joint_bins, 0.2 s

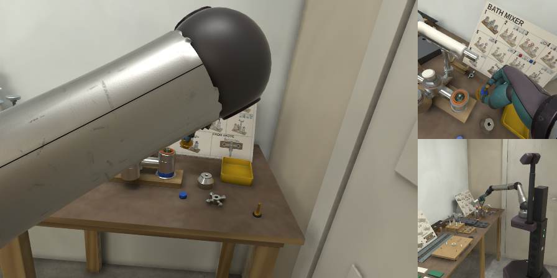R joints 46 61 62 64 -19 50 -26, 694 -50 138, -10 30 -95, 91 42 3, 7, tips 15 30 124, 16 60 125, 7 45 63, -10 43 56, -22 42 51. Torso joints 604. Base. Camera 35 -284 407, 90 23 -36, 29 -95 12

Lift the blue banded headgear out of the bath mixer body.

116 150 123 94 126 137 113 0 128 130 127 128 126 127 128 128 128 128 128 128 128 128 128 128 128 128 128
